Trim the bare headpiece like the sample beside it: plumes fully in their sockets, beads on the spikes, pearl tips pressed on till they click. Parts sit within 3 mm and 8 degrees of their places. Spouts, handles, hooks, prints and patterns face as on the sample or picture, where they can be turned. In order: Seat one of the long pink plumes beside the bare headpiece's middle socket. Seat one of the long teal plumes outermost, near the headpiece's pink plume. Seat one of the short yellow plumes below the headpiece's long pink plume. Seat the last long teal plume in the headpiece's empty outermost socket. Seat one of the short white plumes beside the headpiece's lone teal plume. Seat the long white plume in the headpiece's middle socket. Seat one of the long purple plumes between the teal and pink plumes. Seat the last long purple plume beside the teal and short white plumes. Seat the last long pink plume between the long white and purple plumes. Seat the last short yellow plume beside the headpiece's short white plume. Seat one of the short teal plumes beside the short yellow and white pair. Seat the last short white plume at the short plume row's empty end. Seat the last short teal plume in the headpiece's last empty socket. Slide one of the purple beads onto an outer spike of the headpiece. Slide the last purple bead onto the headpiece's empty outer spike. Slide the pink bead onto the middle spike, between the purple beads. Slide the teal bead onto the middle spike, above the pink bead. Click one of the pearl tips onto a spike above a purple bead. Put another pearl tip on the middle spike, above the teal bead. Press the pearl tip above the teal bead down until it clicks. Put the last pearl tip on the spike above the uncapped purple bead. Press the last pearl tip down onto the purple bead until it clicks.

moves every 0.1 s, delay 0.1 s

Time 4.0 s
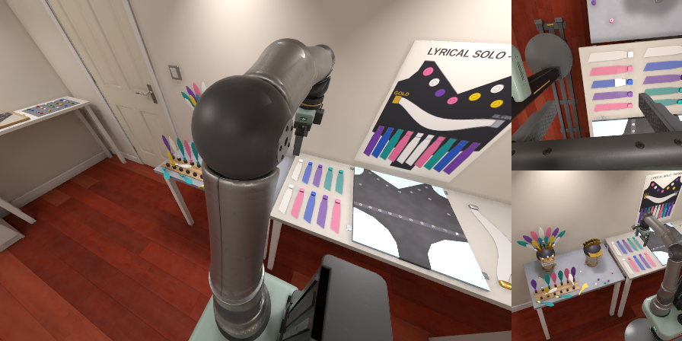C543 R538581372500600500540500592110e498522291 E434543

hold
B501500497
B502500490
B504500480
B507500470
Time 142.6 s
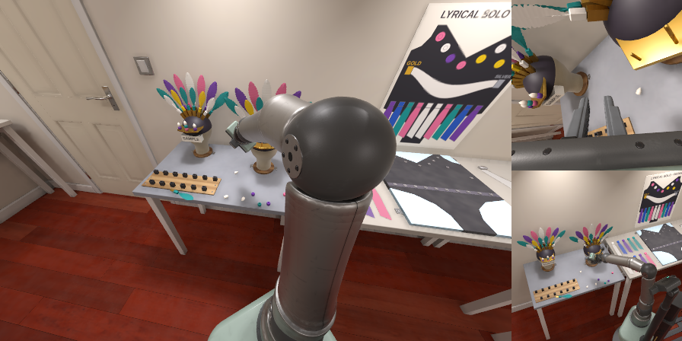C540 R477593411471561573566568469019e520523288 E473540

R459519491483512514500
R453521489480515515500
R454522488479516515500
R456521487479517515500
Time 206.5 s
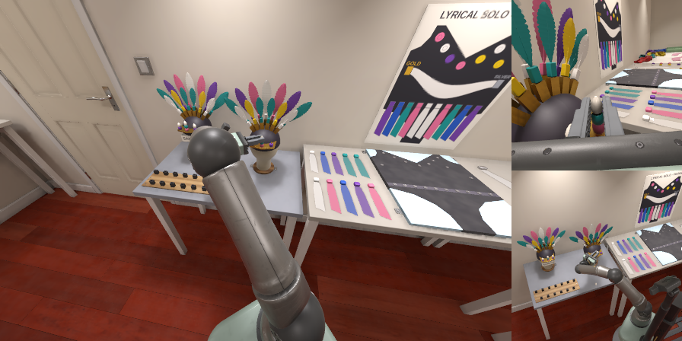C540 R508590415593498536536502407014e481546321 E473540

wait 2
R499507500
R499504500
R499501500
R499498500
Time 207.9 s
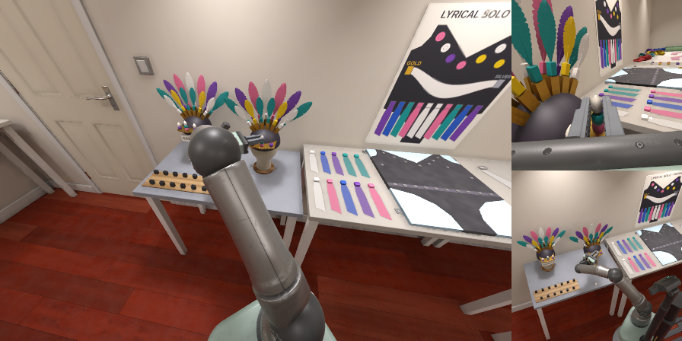C540 R508590414593500536536500407022e481545320 E473540

hold
R499501502
R499498502499500502500
R500494502498500504500
R502487502498500508500
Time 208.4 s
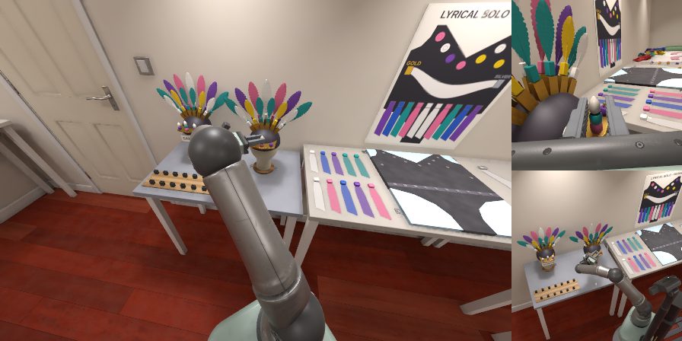C540 R508589414593502536536500407023e482544319 E473540

R504484500497500511500
R505485498497500509500
R502491499497500505500
hold
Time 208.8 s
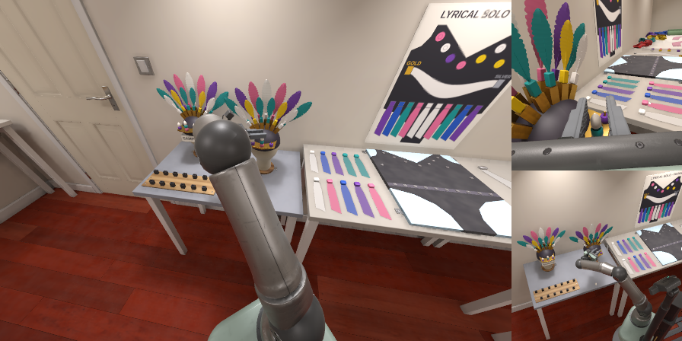C540 R509583414592515536536500407024e487540316 E473540

R501499500500500501500
hold
R500500499500500500476
hold
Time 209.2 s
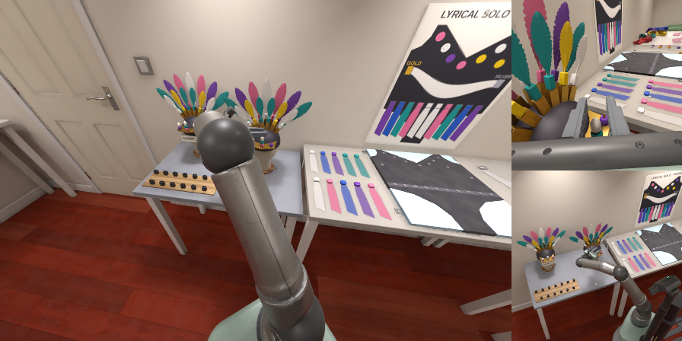C540 R510583414592517535536500407024e488539315 E473540

R500500500
hold
R500502500
R500506500
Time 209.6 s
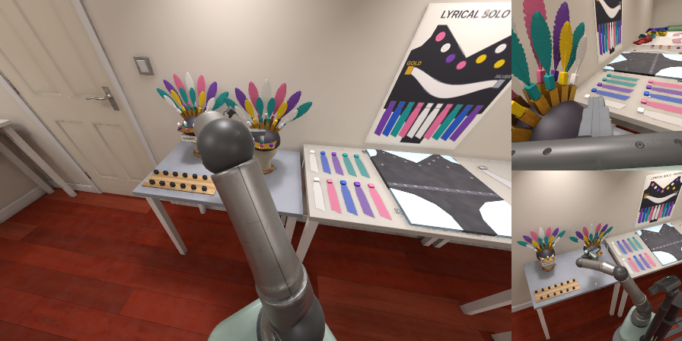C540 R509583414592517535536500407000e488539315 E473540

R501511500
R501514501
R500515501
R500519501
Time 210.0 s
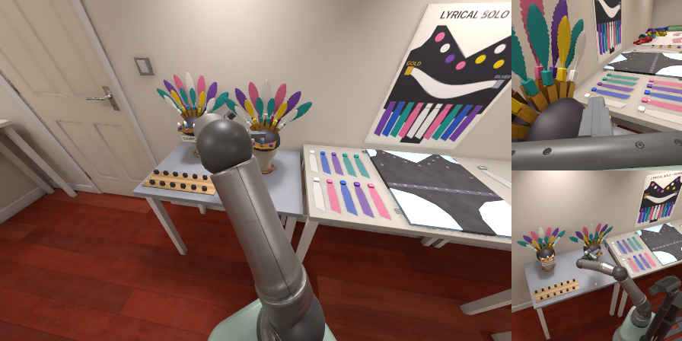C540 R510586414592516536536501407000e487540317 E473540

R500520501
hold
hold
R500517501
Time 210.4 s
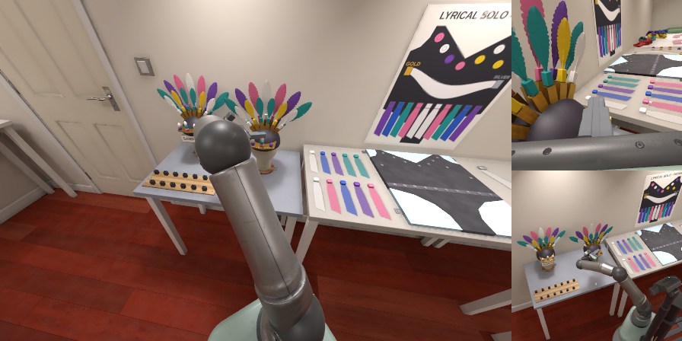C540 R510586415592513536536503407000e486541318 E473540

R500513501
R500504501
R499495501
R499491500
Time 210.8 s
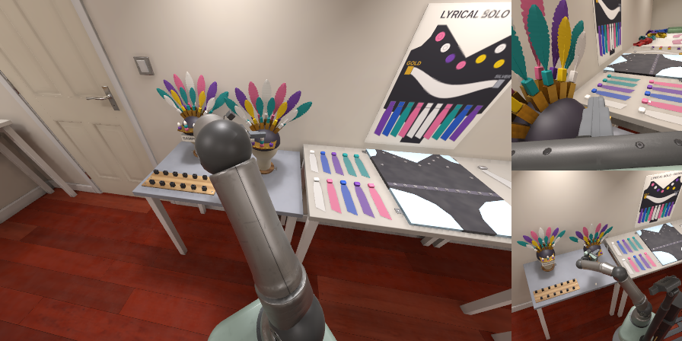C540 R510585414592515536536501407000e486540316 E473540

R500490500
R500494500
hold
hold
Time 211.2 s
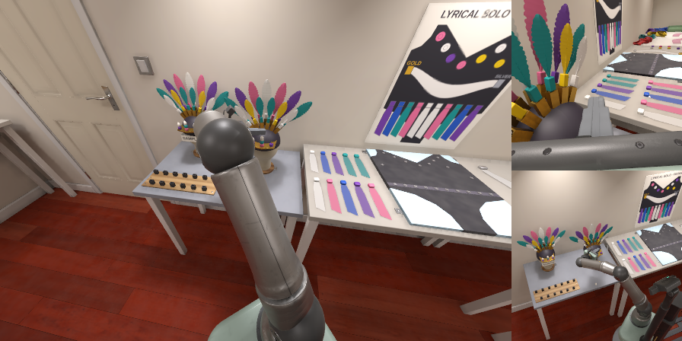C540 R510582414592517535536500407000e488539315 E473540

hold
R500496499498499500500
R499490498494499500500
R497485492488497499500
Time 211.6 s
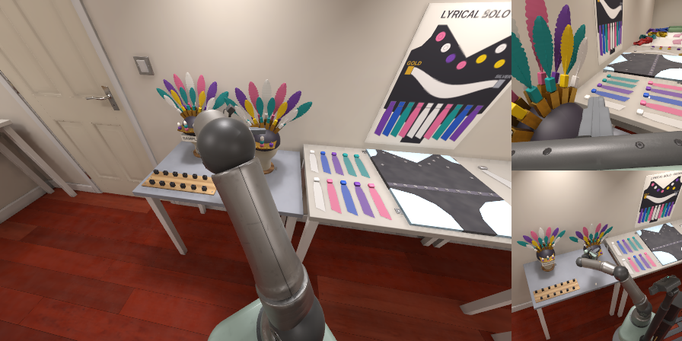C540 R509580414592519536537496407000e489538314 E473540

R495484485481494498500
R493488476475492498500
R491496472471490498530
R490501472471489498500
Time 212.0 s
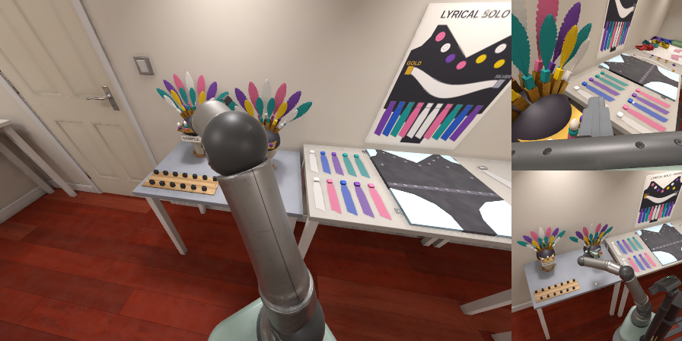C540 R507575406589527538545468417000e493534308 E473540

R491505474471488497500
R491508476471487497500
R491510478472486497500
R492511479472485497500
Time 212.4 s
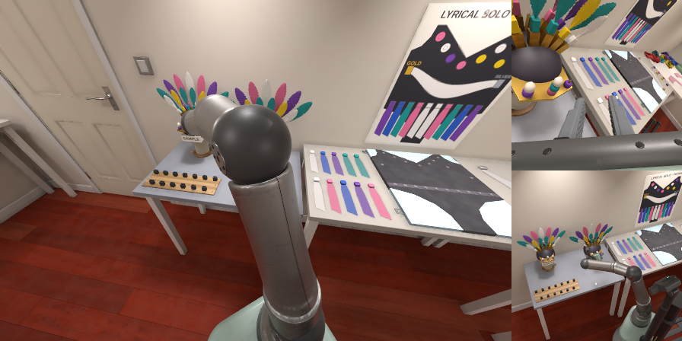C540 R503577394583540540556435449030e500528299 E473540

R491512480472484497500
R492513481473483497500
R492514483474482496500
R492515484475482496500
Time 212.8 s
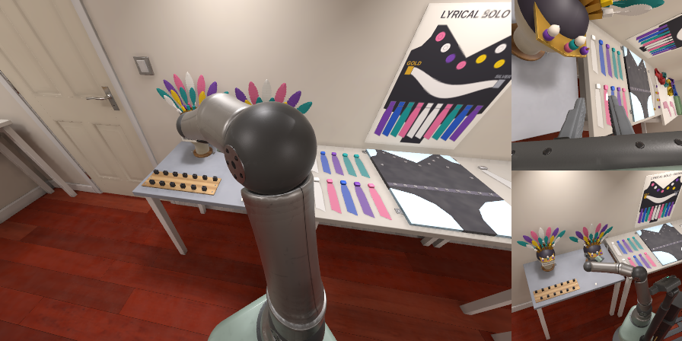C540 R499583386575553541559420495030e505525292 E473540

R491516484475481497500
R492516485476479497500
R492516487477478497500
R491518488477478496500
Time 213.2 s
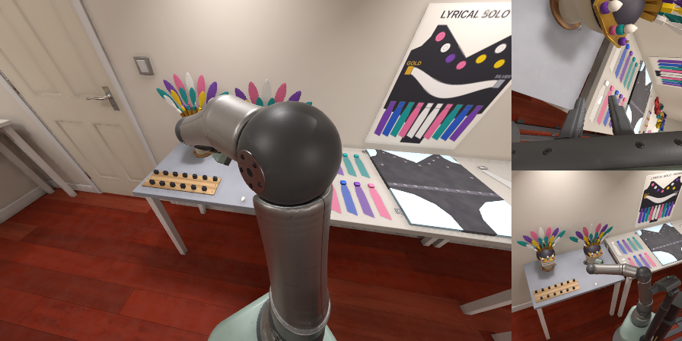C540 R495591378564565541546425547030e510523287 E473540

R492519489478477496500
R492520490479476497500
R492520491480476497500
R492522493481475497500
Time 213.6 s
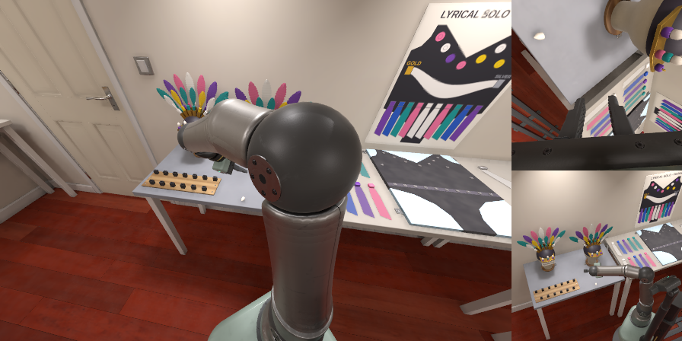C540 R492598374555573540523441578030e511523285 E473540

R493522495482474497500
R493523497483473497500
R493524499483473497500
R493524500484472497500
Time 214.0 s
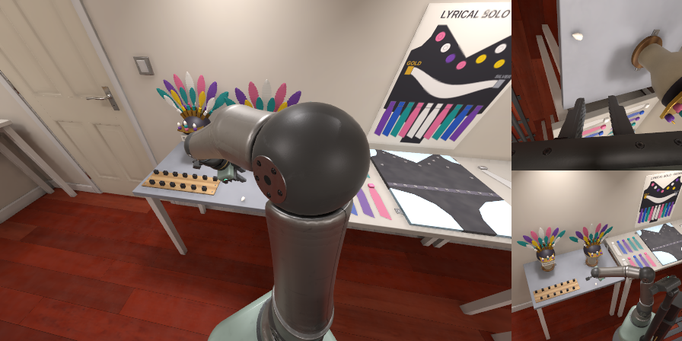C540 R488610372542583538480468593030e512523284 E473540

R494525501485472498500
R494526503487471498500
R495527505488470498500
R495528505488470498500
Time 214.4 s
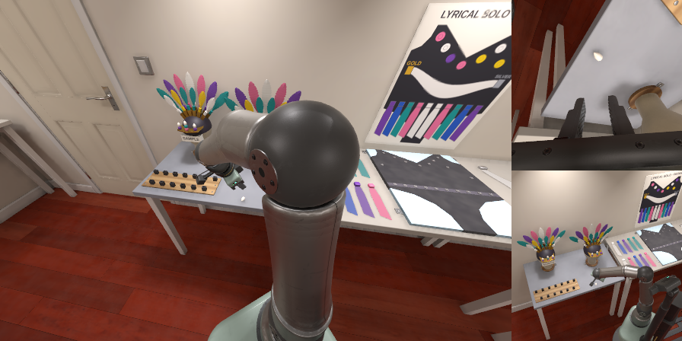C540 R486620373530588536445486582030e512523286 E473540

R496530507489470498500
R496532507491472499500
R497531506493475499500
R498523503496481500500
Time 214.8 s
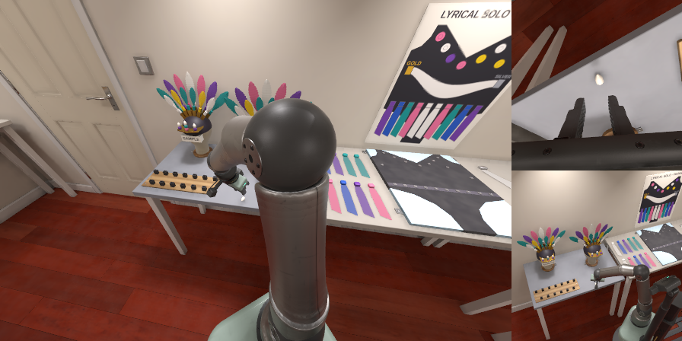C540 R484633376518593532415498553030e510525293 E473540

R499515501498489500500
R499506500499495500500
hold
hold
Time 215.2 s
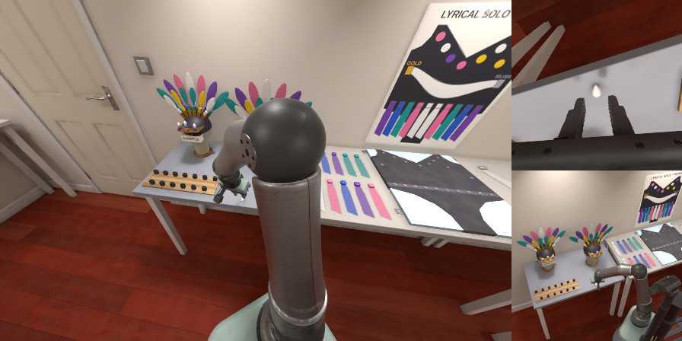C540 R484639377513594532408500539030e509526297 E473540

R500500500
R501501500
R501504501
R501508503
R502514505
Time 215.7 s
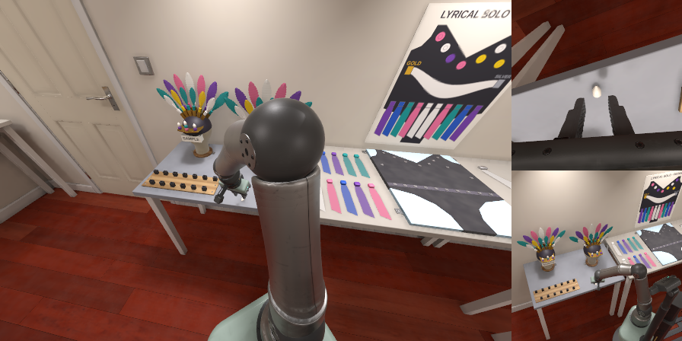C540 R484641377513594532408500539030e508526298 E473540

R503518506
R503519506
R503516505
R502513504
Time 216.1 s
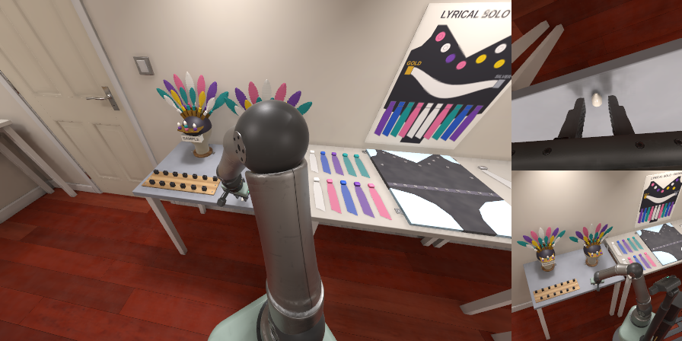C540 R485648380513594532408500539030e505529304 E473540

R501509503
hold
R500501500
R500500500500500500470
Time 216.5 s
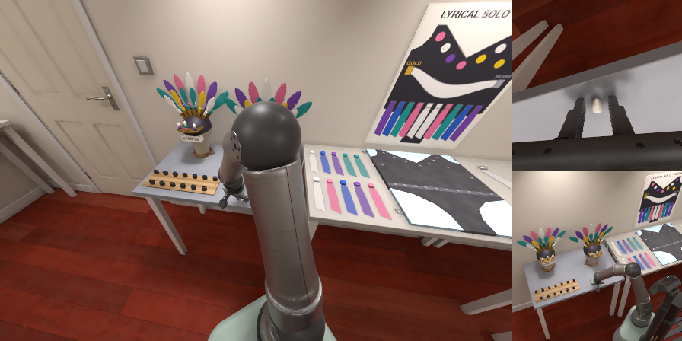C540 R485651380513594532408500539030e504530306 E473540

hold
hold
hold
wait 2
R500495500
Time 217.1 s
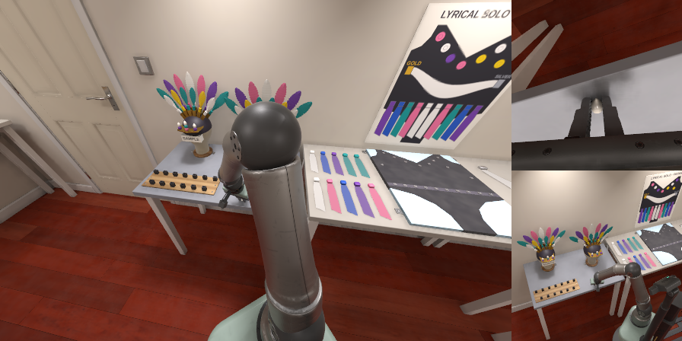C540 R485651380513594532408500539014e504530306 E473540

R500488500500501500500
R500475500500503503500
R499463501501504508500
R500453503501508515500
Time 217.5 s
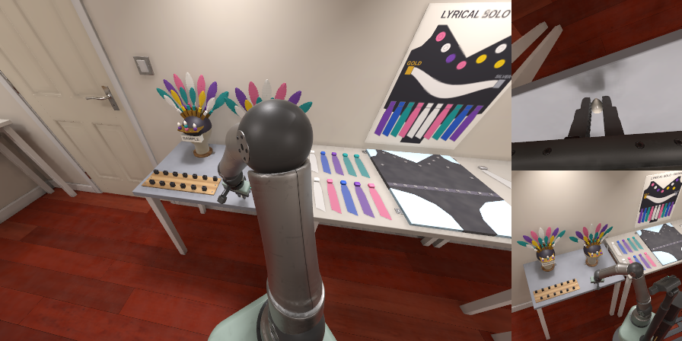C540 R485640381509594532410494543014e510526299 E473540

R501449505501513521500
R504450507499515524500
R505453509498515526500
R507458509496515527500
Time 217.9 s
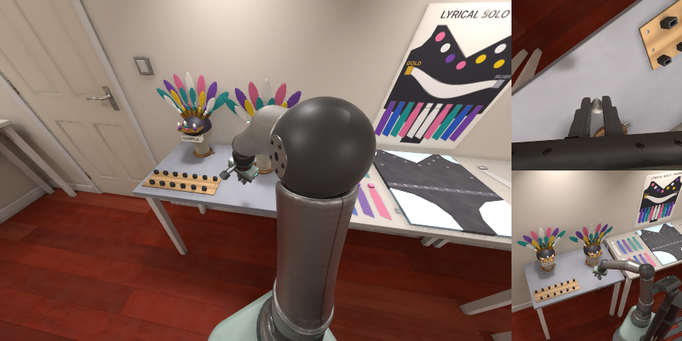C540 R486621383487594532424470558014e517523289 E473540

R510460509495515527500
R512462510493515526500
R515464509492514526500
R518467508490513526500
